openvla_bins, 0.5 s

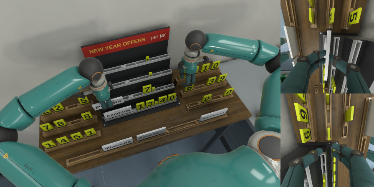R 204 -64 839, 3 53 85, 30 81 -51, 23, tips 0 -21 145, 12 20 146, -12 20 146. L -135 34 752, 5 46 89, -29 -84 45, 3, tips 0 11 145, 12 -9 147, -12 -9 147. Base. Camera 803, -4 -55 -83

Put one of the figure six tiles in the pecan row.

153 132 142 122 130 127 49 128 128 128 128 128 128 128 128 128 143 115 140 130 128 128 0 128 128 128 128 128 128 128 128 128 128 128 128
